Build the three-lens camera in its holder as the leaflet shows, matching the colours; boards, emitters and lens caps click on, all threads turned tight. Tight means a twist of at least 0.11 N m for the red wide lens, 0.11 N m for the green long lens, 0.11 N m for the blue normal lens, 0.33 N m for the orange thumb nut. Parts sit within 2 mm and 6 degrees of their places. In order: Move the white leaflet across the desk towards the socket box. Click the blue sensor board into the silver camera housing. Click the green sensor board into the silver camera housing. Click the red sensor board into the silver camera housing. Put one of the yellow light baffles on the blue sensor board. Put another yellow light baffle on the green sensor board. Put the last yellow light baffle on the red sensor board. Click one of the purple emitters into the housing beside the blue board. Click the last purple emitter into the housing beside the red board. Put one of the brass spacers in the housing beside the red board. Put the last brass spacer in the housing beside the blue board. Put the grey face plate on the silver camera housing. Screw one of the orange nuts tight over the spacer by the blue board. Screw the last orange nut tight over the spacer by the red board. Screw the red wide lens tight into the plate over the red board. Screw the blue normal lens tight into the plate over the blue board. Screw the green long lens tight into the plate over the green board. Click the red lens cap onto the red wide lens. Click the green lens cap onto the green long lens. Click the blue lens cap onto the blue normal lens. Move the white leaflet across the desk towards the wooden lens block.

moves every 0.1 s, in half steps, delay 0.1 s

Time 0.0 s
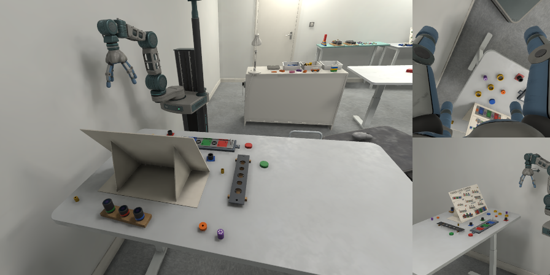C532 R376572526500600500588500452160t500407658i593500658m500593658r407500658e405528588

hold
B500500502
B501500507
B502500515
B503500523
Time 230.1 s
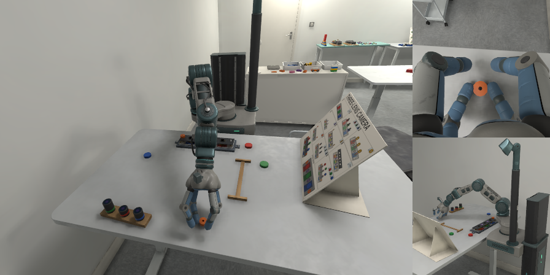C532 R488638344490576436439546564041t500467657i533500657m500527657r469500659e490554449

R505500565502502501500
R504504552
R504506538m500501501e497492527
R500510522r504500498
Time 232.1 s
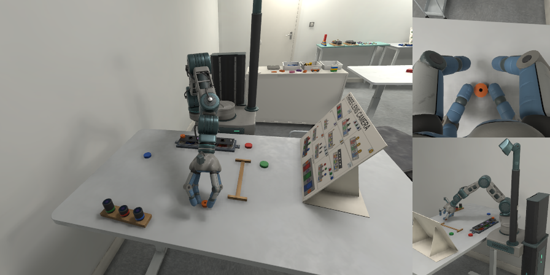C532 R489635361489577437439545565048t500464657i536500657m500532658r466500658e489546462

R500476500513466525500
R499492502516460528500i501500500
R500500500518456529500
R500502500519456527500
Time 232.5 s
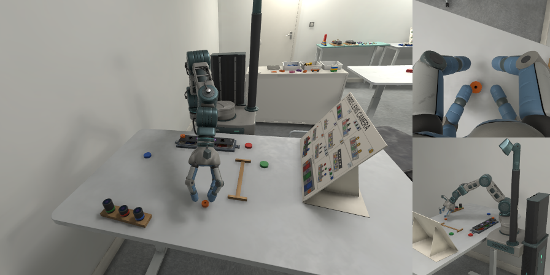C532 R489630361490581442419528551053t500464657i536500658m500536658r464500658e488544463

R502500501517456527500
R500502500517454527500
R500502500518452525500
R500502500518452525500
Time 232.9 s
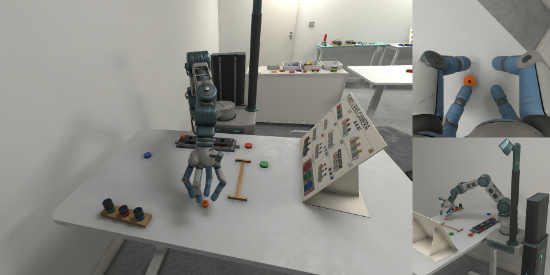C532 R489630361492587451402501518053t500464657i536500657m500536658r464500658e488545459

R499500502516452524500
R500500500515452521500
R500500500516452520500
R500500500516452520500
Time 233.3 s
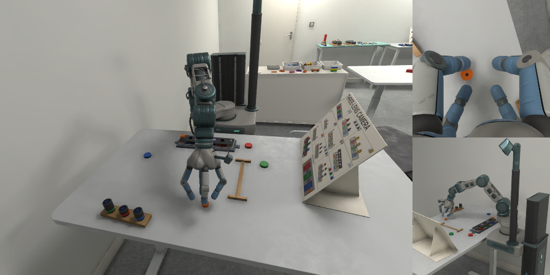C532 R489630361493591458403484482053t500464657i536500657m500536658r464500658e489546456

R500502500516450520500
R502502501516450518500
R500500500517450516500e499516482
R499500502515448515500
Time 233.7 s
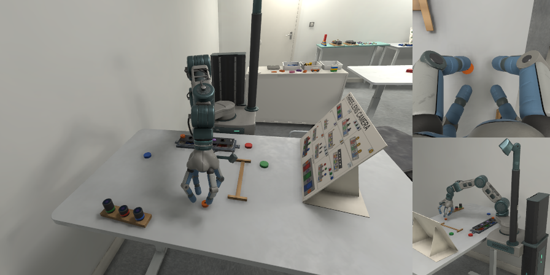C532 R489631362494594466417477450053t500464657i536500657m500536658r464500658e489548453

R499502502514448514500
R500502500514448512500
R503500499515448511500
R500502500515448511500
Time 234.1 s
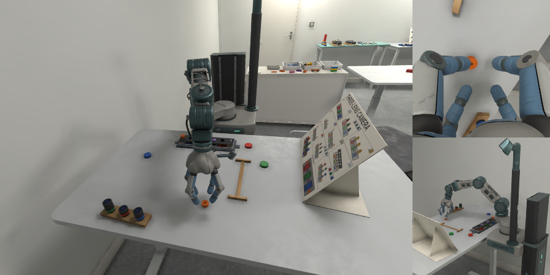C532 R489631362496597474445476420053t500464657i536500657m500536658r464500658e489550449

R499502502513448510500
R500502500514448508500
R499500502514446508500
R502502501513446505500
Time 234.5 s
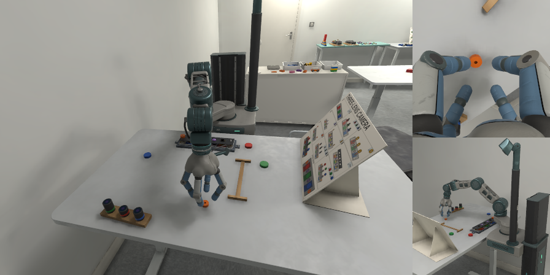C532 R489631363497599483482483403053t500464657i536500657m500536658r464500658e490553444

R502502501514446504500
R500502500514448504500
R500502500512450503500
R500500500510454502500
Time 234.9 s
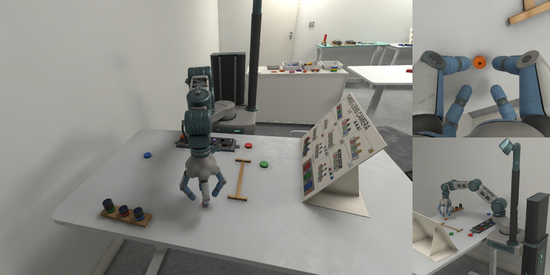C532 R490632363499600493522493403053t500464657i536500657m500536658r464500658e490556440

R500500500508462501500e501522487
R500502500506470500500
R499502502504480500500
R500500500503490499500
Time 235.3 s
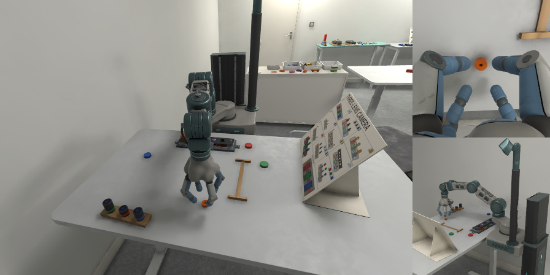C532 R490632363499600498550499413053t500464657i536500657m500536658r464500658e491560436

R500500500503496499500
hold
hold
hold
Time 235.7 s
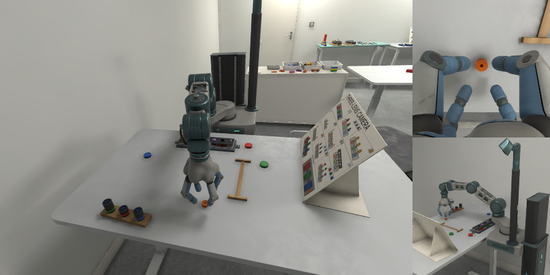C532 R490632363500600500554500416053t500464657i536500657m500536658r464500658e491561435

hold
R501516503
R500532504
R501540503
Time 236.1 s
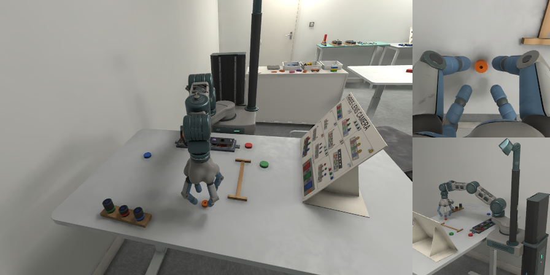C532 R490635364500600500554500416053t500464657i536500657m500536658r464500658e491562435

R499540502
R499534502
R500522500
hold
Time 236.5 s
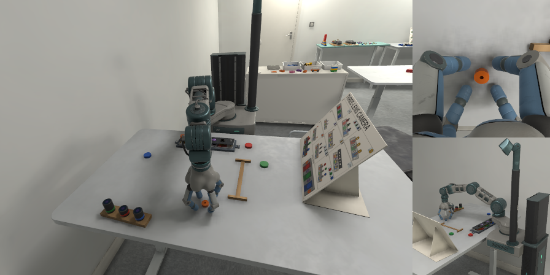C532 R490642364500600500554500416053t500464657i536500657m500536658r464500658e490563435

R502502501
hold
hold
Rt500506500i495500500m500493499r507500499
Rt500512500i489500500m500487500r513500500
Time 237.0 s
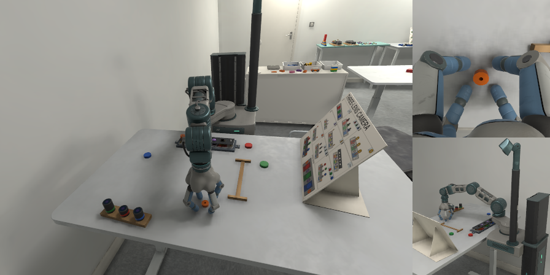C532 R490643364500600500554500416053t500464657i536500657m500536658r464500658e490563435

Rt500512500i489500500m500487500
Rt500512500i488500500m500488500r512500500
Rt500505500i490500500m500494500r506500500
Rt500504500i495500500m500495500r505500500
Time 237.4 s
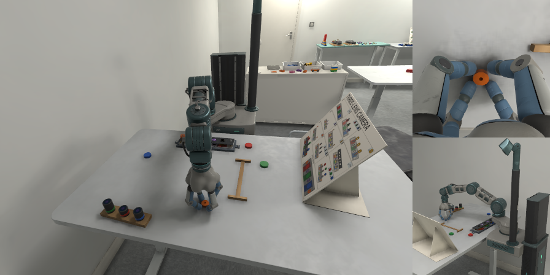C532 R490642364500600500554500416023t500479658i523500657m500522658r478500658e490563435

Ri500500499m500498499r502500499
Rt500507497i493500496m500489495r510500495
Rt500512493i484500491m500482490r518500490
Rt500513492i481500490m500479488r520500489
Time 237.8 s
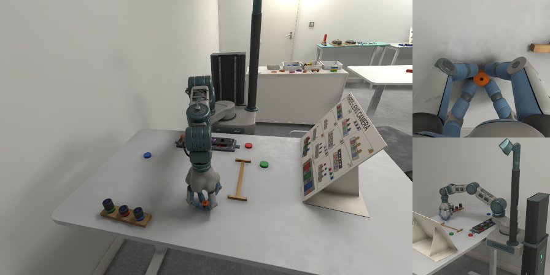C532 R490642364500600500554500416021t500481658i520500657m500520658r480500657e490563435

R500496500t500514493i481500490m500478488r520500489
R500480500r520500489
R502464505500496500500
R511458531500472500500r521500489
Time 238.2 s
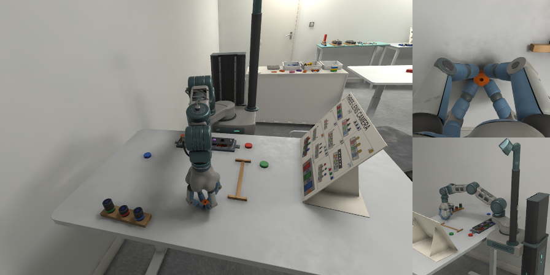C532 R490641364500600500554500416018t500482656i519500656m500519657r481500657e490563435

R522462561500446500500
R527470585500428500500
R533478598500418500500
R536484602502412501500
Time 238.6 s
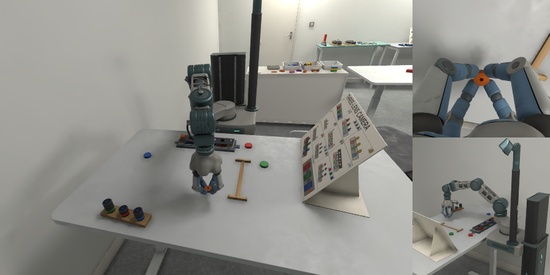C532 R494633375500600499579500439018t500482657i519500656m500519657r481500657e490553446

R537482602502410501500
R537482602503410499500
R535484603503410499500e492466586
R535484603502410501500
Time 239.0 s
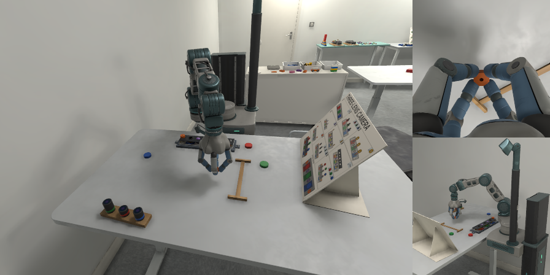C532 R501630397500600499600500500018t500482657i519500656m500519657r481500657e489542465

R537482602502412501500
R538482600503412499500
R536484602503410499500
R535484603503410499500
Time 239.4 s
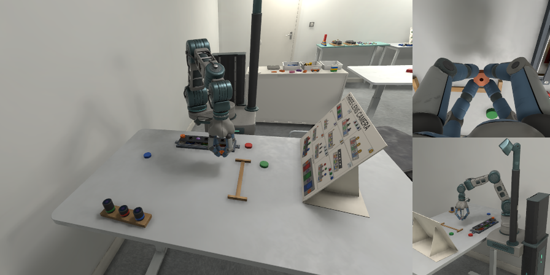C532 R509626419500600499579501561018t500482657i519500656m500519657r481500657e488535484

R537484602502412501500
R536484595502416501500
R532486589502422501500
R526488574503436499500
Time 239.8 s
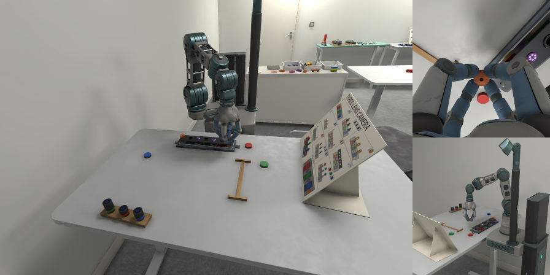C532 R516623441500600499526501597018t500482657i519500656m500519657r481500657e484530500

R522490557503450499500
R515494537503466499500
R510496524502480501500
R504498510502490501500
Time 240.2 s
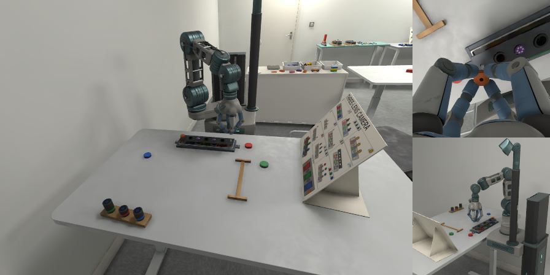C532 R521621454500600499486501599018t500482657i519500656m500519657r481500657e480529508

hold
hold
R500506500500496500500
R500514500500488500500
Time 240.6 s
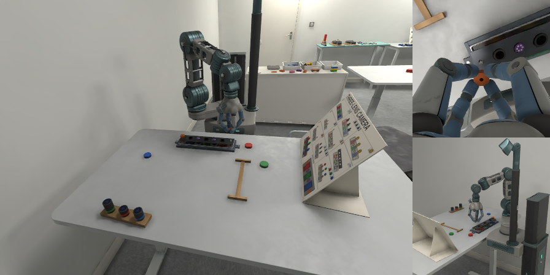C532 R521621455500600500482500598018t500482657i519500656m500519657r481500657e480529508

R501524498500480500500
R500528496500476500500i482500491m500478488
R499528497500474500500
R501526498500478500500
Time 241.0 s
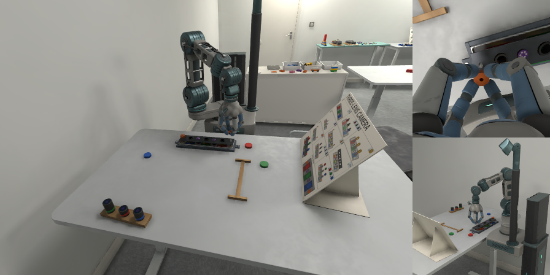C532 R521626455500600500468500595018t500482657i519500656m500519657r481500657e482529506

R501524498500486500500
R500522500500492500500
R500518500
R500514500
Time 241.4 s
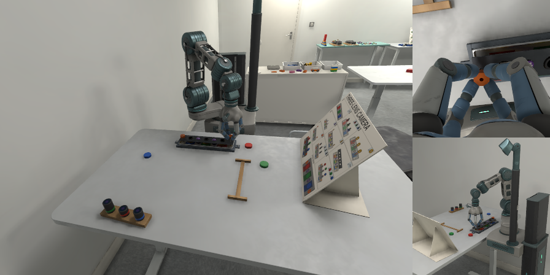C532 R521630454500600500459500591018t500482657i519500656m500519657r481500657e483529504

hold
hold
hold
R500504500
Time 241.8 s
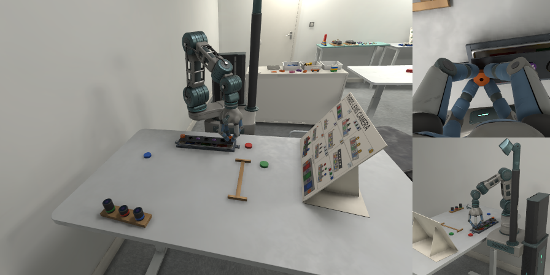C532 R521632455500600500458500591018t500482657i519500656m500519657r481500657e484529503

R500508500498504499500
R500506500498524499500
R498502499500548500500e506504507
R499500497500576500500m501477487
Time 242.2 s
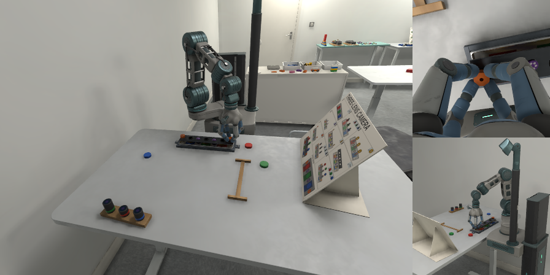C532 R521633455500600500475500597018t500482657i519500656m500519657r481500657e484529503

R498500499500598500500
R499502497500608500500
R498500499500608500500
R498500499500608500500
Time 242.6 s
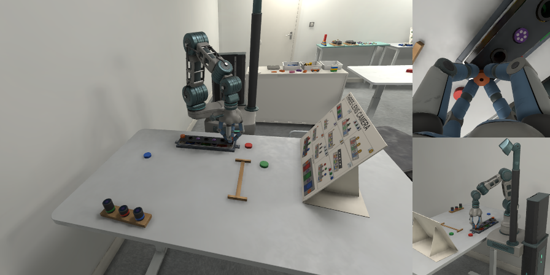C532 R521633455500600500539500592018t500482657i519500656m500519657r481500657e485530504

R498500499500610500500
R498500499500610500500e505506509
R500500500500610500500
R500500500500610500500
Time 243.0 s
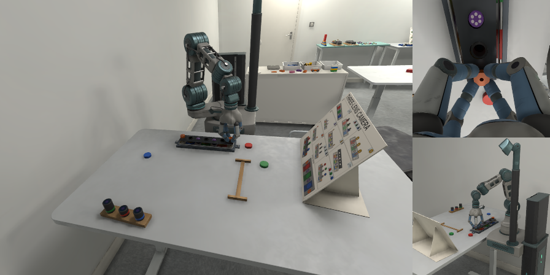C532 R521633455500600500594500535018t500482657i519500656m500519657r482500657e485530505

R498502499500608500500
R500500500500608500500
R500500500500608500500
R500502500500608500500
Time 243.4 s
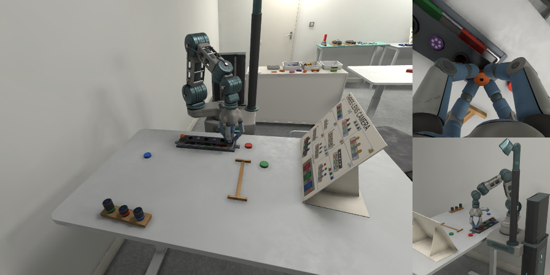C532 R521633455499600500590500457018t500482657i519500656m500519657r482500657e486531506

R500500500500608500500e499498497
R500500500501608498500
R500502500501610498500
R500500500498610499500
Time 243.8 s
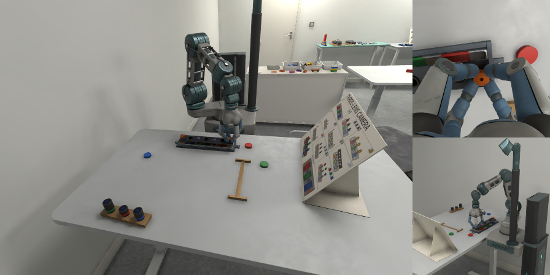C532 R521633455500600500532500405018t500482657i519500656m500519657r482500657e486531506

R500500500500608500500
R501500498500608500500
R501500498500608500500e498498495
R501500498500608500500
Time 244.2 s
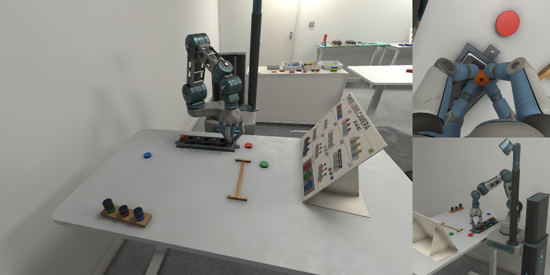C532 R521633455499600500445500417018t500482657i519500656m500519657r482500657e487531506

R501500498500608500500
R501500498498610499500i483500491m501478487
R501500498498610499500m501477487e496498498
R501500498498608499500m501477487
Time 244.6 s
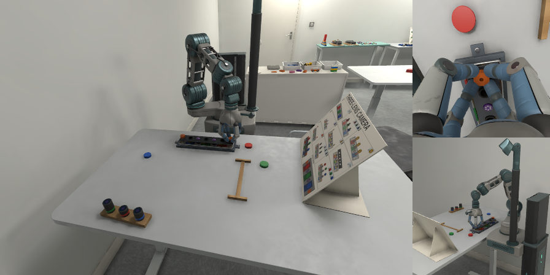C532 R521633455500600500404500472018t500482657i519500656m500519657r481500657e487532506

R501502498500608500500m501477487
R501500498500610500500m501477487r521500488
R499500497500602500500m501477487
R501500498498564499500m501477487
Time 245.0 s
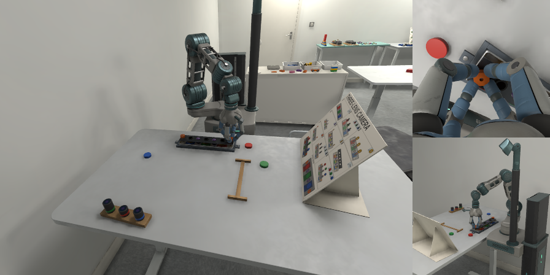C532 R521634455500600501418500557018t500482657i519500656m500519657r481500657e487532506

Rm501477487
Rm501477487
Rm501477487
Rt500510495i487500494m501482491r516500492
R501500498500496500500t500504498i495500498m500494497r505500497
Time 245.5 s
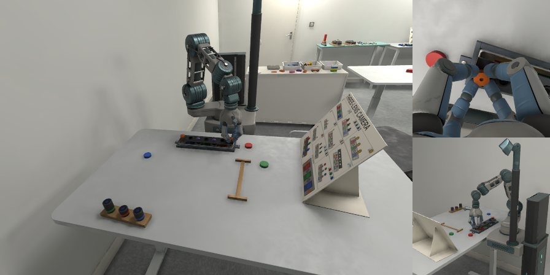C532 R522634455500600500424500565018t500482657i519500656m500519657r481500657e487532506

R499500497500490500500t500499500i501500500m500501500r499500500
R498498499500474500500t500497500i503500500m500503500r497500500
R500498500500456500500t500495500i505500500m500504500r496500500
R500500500500428500500
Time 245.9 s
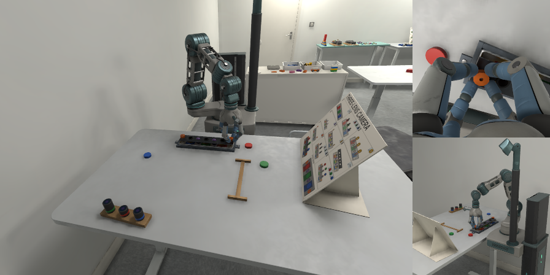C532 R521633455500600500416500555024t500479657i521500657m500522657r478500657e486531506

R500500500500404500500i501500500
R500500500500394500500t500498500i501500500m500501500r498500500
R499500502502392501500m500501500
R500500500500392500500t500498500i502500500m500501500r498500500
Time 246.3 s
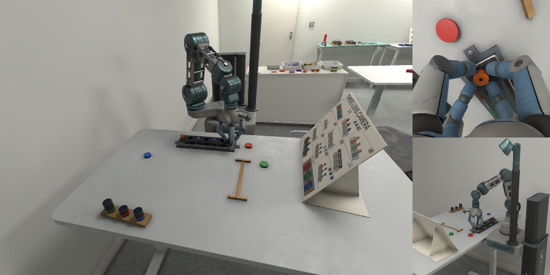C532 R521633455500600500402500478030t500475657i524500657m500525657r475500657e485531505

R500500500500392500500i502500501m500501500
R500500500499392502500m500501500
R500500500499392502500e503500499
R500500500500392500500
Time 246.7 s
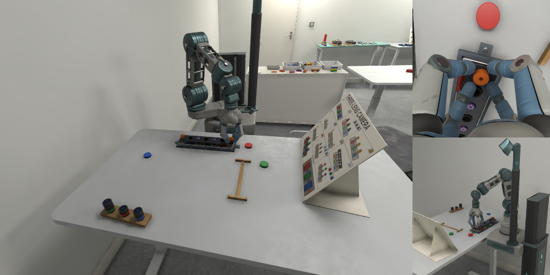C532 R521633455500600500440500420033t500474657i526500657m500526657r474500657e485530504

R499500502500392500500
R501500498500392500500
R501500498500392500500
R500500500499392502500
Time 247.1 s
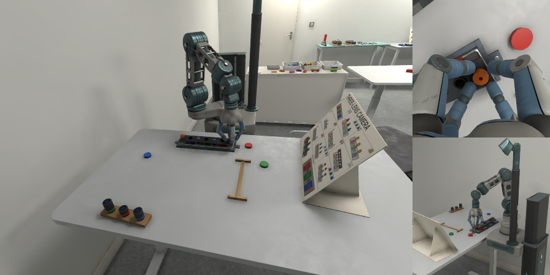C532 R521633455500600500515500401033t500474657i526500658m500526657r474500657e485530504

R500500500499392502500
R500500500502392501500
R500500500502392501500
R500500500499392502500
